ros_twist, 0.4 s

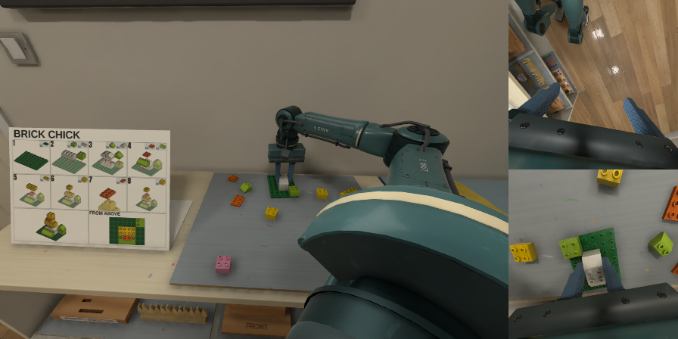R 381 -555 57, -1 1 -100, 72 69 0, 31. L 282 306 276, 0 0 -100, 0 100 0, 110. Base. Head -49 32. Camera 88 -67 444, 56 -64 -53, -75 -66 0

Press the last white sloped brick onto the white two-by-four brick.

right_twist: {linear: {x: -0.002, y: -0.001, z: -0.012}, angular: {x: 0.01, y: 0.01, z: 0.00}}
right_gripper: {position: 0.000}
left_twist: {linear: {x: 0.000, y: 0.000, z: 0.000}, angular: {x: 0.00, y: 0.00, z: 0.00}}
left_gripper: {position: 0.110}
cmd_vel: {linear: {x: 0.000, y: 0.000}, angular: {z: 0.000}}
head: {pan: 0.00, tilt: 0.00}
